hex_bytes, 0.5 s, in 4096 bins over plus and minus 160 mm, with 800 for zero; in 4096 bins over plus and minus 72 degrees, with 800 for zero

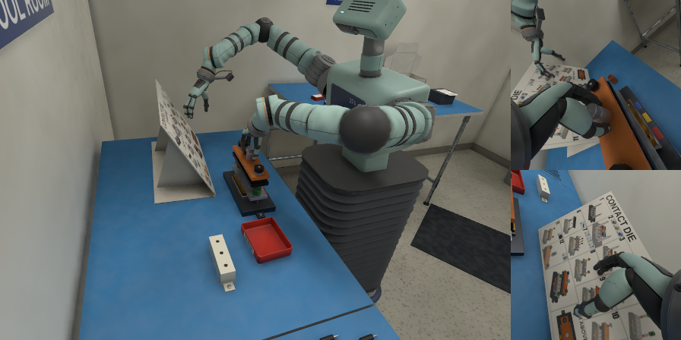R -175 430 1050, -1 100 0, -58 0 -81, 70, tips 12 -2 104, 20 80 105, 6 81 105. L 19 468 835, 0 100 -2, 51 -2 -86, 31, tips 12 -18 104, 20 -61 105, 5 -61 105. Base. Camera 619, 4 53 85, 100 -7 0

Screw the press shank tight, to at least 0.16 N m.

7FC7FE80280080080021E8008008008008008008008008008137FD8077F780F1EDA05800800800800800800800800800800800800
